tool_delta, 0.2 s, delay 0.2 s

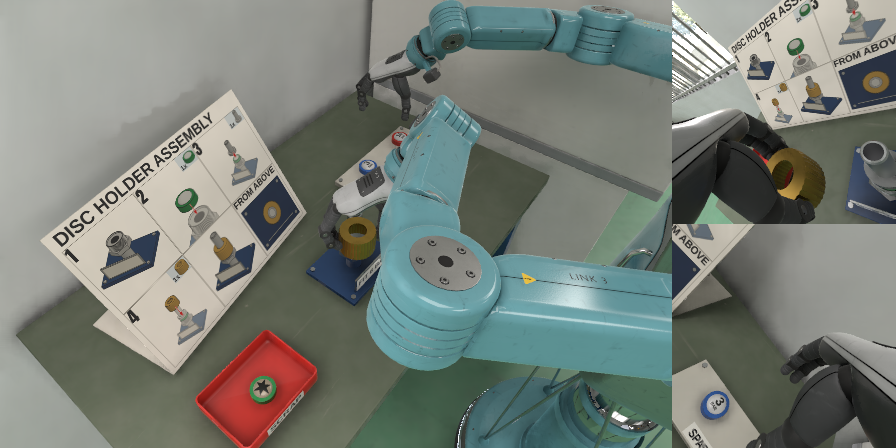R 101 595 859, 0 100 0, -91 0 42, 80, tips 15 0 125, 21 94 125, 4 94 125. L 32 565 480, 0 100 -1, 98 0 20, 52, tips 15 -13 124, 22 -80 125, 4 -80 125. Camera 1607, 0 75 66, 100 0 0

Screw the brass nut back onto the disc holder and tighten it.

R500500500500500500501t500500500i500500500m500501500 L575515500500501503485t502470494i499519497m500509498
